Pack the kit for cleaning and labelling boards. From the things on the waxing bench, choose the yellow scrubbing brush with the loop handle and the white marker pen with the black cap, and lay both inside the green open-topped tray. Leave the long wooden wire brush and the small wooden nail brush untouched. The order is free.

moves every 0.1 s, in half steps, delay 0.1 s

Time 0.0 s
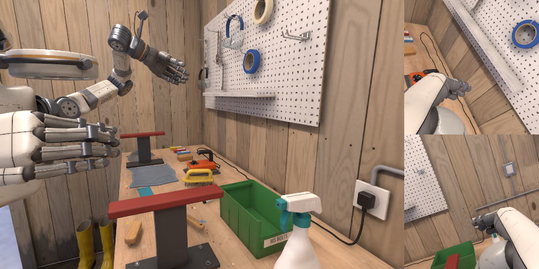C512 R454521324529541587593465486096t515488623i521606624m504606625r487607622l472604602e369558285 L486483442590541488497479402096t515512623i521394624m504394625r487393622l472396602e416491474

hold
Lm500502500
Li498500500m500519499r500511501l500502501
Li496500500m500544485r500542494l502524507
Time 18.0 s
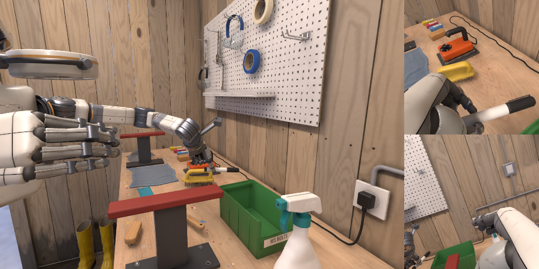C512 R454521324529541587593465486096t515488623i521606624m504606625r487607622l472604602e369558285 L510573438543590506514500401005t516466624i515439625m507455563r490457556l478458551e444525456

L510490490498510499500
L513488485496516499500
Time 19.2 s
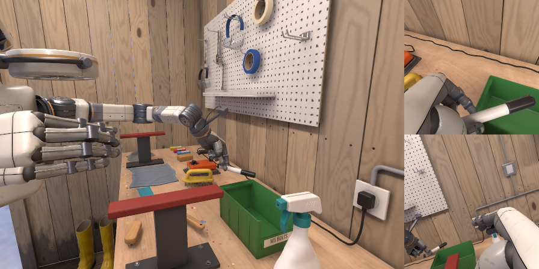C512 R454521324529541587593465486096t515488623i521606624m504606625r487607622l472604602e369558285 L522566423529590468453484413005t516466624i515439625m507455563r490457556l478458551e442521459

L523496475492536504500
L525496476494534505500
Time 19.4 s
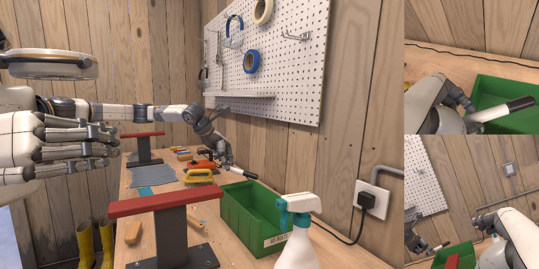C512 R454521324529541587593465486096t515488623i521606624m504606625r487607622l472604602e369558285 L524566420522590461442480421005t516466624i515439625m507455563r490457556l478458551e442521459

L525494476494534508500
L524496473494536508500
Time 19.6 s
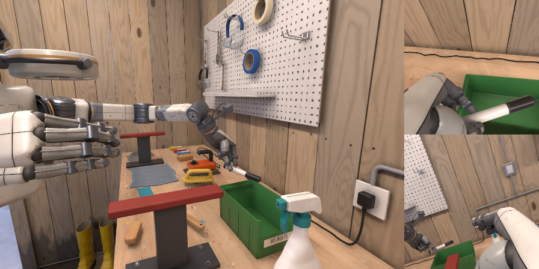C512 R454521324529541587593465486096t515488623i521606624m504606625r487607622l472604602e369558285 L527565417514589457433476430005t516466624i515439625m507455563r490457556l478458551e444521456

L525498471495536507500
L528498471495536507500
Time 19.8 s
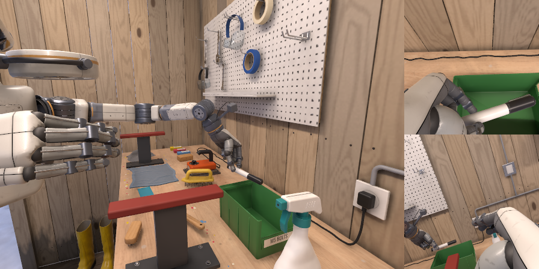C512 R454521324529541587593465486096t515488623i521606624m504606625r487607622l472604602e369558285 L529565414505589454425473440005t516466624i515439625m507455563r490457556l478458551e446521453

L529498469497536508500
L527498470498532506500
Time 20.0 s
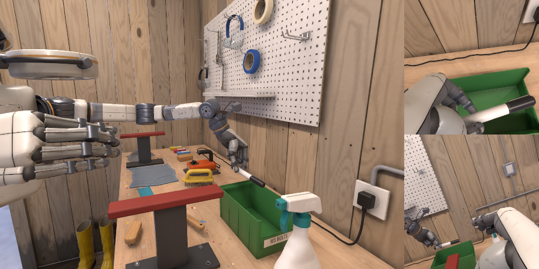C512 R454521324529541587593465486096t515488623i521606624m504606625r487607622l472604602e369558285 L532565411496588453418470451005t516466624i515439625m507455563r490457556l478458551e450521447

L524498473498526506500
L521500478499520504500
